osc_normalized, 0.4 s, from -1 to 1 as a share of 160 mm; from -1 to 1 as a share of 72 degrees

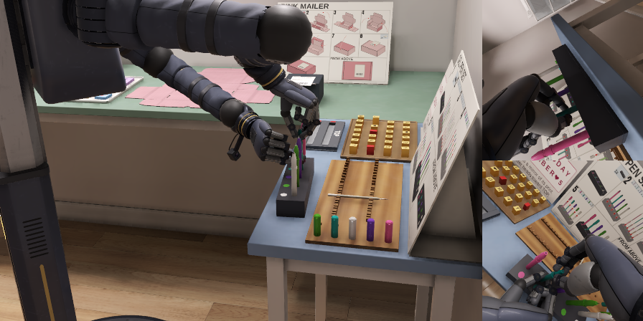R 472 -223 132, 0 1 -100, 90 -44 0, 1, tips 15 37 124, 24 54 125, 6 54 125, -10 43 56, -22 42 51. L 470 -223 66, 71 -66 -26, 68 73 1, 0, tips 15 -37 124, 17 -56 125, 6 -45 63, -10 -43 56, -22 -42 51. Base. Camera -205 -1308 615, 40 83 -39, 89 -45 -5

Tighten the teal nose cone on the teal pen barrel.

[0.004, 0.006, 0.000, -0.003, -0.003, -0.409, 1.00, -0.006, -0.066, 0.025, 0.008, 0.028, 0.017, 0.002, 0.030, 0.018, 0.000, 0.000, 0.000, 0.000, 0.000, 0.000, 0.000, 0.000, 0.000, 0.000, 0.000, 0.000, 1.00, 0.000, 0.000, 0.000, 0.000, 0.000, 0.000, 0.000, 0.000, 0.000, 0.000, 0.000, 0.000, 0.000, 0.000, 0.000, 0.000, 0.000, 0.000]
